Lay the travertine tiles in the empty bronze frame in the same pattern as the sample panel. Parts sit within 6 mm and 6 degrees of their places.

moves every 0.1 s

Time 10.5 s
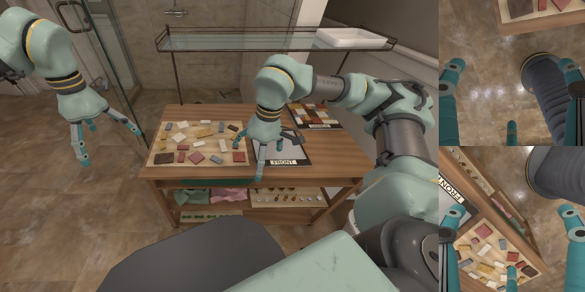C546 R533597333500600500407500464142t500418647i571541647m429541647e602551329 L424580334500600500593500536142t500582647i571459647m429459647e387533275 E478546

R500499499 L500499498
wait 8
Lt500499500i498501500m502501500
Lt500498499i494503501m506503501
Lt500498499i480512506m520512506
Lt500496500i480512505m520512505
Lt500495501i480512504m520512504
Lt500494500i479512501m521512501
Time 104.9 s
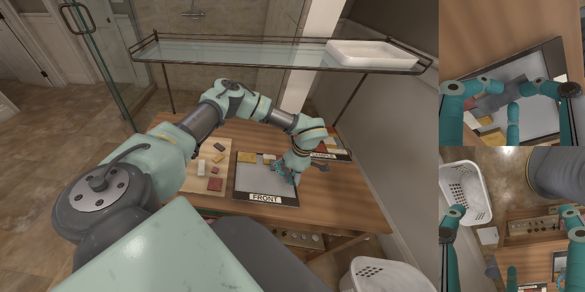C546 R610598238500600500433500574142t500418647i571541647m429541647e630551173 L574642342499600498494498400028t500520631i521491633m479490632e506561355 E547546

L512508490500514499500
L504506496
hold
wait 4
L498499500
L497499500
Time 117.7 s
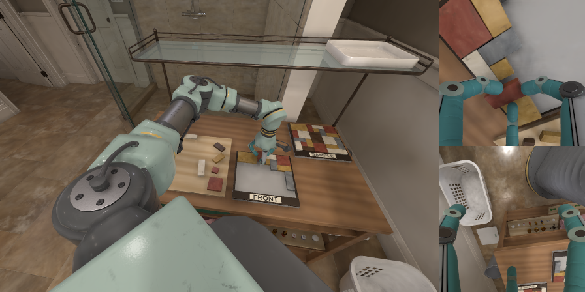C546 R610597238500600500433500574142t500418647i571541647m429541647e631551172 L551645371500600500485500401031t500523632i521489633m479489633e484562362 E547546

hold
L499502500
L500506500500499501500
L500509499
L500509499
L500506499
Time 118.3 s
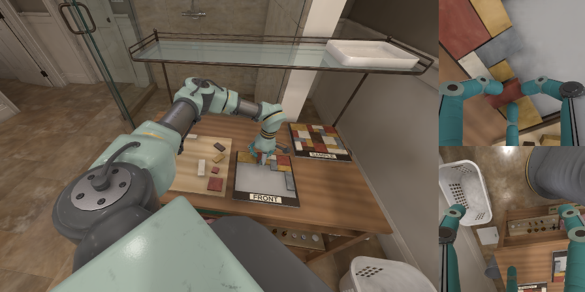C546 R610597238500600500433500574142t500418647i571541647m429541647e631551172 L551648371499600500486499401031t500523632i521489633m479489633e485563362 E547546

L500503499
L500502499
L500502500
L500502501
L500502502
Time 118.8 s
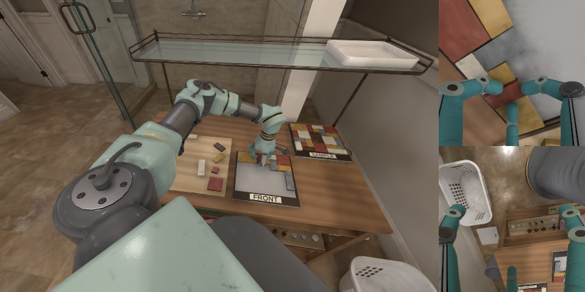C546 R610597238500600500433500574142t500418647i571541647m429541647e631551172 L551649371499600500486500401031t500523632i521489633m479489633e486565361 E547546

L499501502
hold
Li495502497m506502496
Li495501498
hold
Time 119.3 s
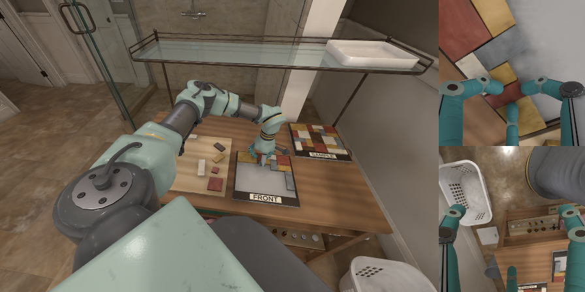C546 R610597238500600500433500574142t500418647i571541647m429541647e631551172 L551650372499600500486500401030t500523632i521490632m479489632e486565361 E547546

Li496501499m505501498
Lt500499500i498500500m502500500
Lt500501500i501500500m499499501
Lt500503500i502499500m498498500
Lt500504500i503498500m497498500
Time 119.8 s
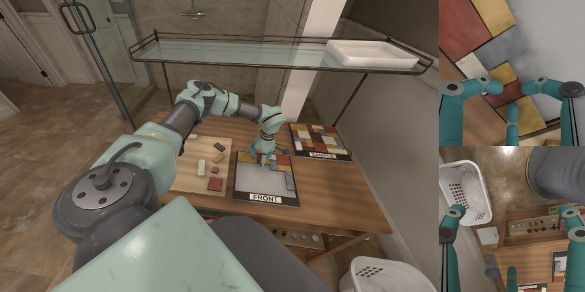C546 R610597238500600500433500574142t500418647i571541647m429541647e631551172 L551650372499600500486500401032t500524632i521490633m478489633e486565361 E547546

hold
hold
Li502499500
L499498499
L499494499
